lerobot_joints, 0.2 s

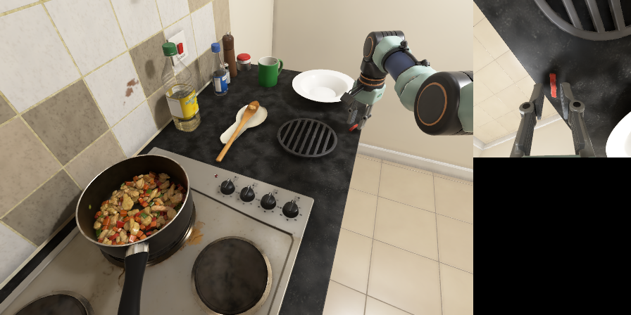R joints 67 43 47 0 -90 -129, 221 -527 25, 0 1 -100, 88 -47 -1, 24. Torso joints 563. Base. Camera 265 191 537, 34 -61 -72, -90 -43 -6
{"j1.pos": 67.2, "j2.pos": 43.2, "j3.pos": 46.5, "j4.pos": 0.0, "j5.pos": -90.1, "j6.pos": -129.1, "grip.pos": 25, "t1.pos": 563.4, "forward.pos": 0.0, "left.pos": 0.0, "turn_left.pos": 0.0}

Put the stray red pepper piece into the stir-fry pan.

{"j1.pos": 67.2, "j2.pos": 44.2, "j3.pos": 41.7, "j4.pos": 0.0, "j5.pos": -86.0, "j6.pos": -129.8, "grip.pos": 25, "t1.pos": 563.5, "forward.pos": -0.1, "left.pos": 0.1, "turn_left.pos": 0.0}
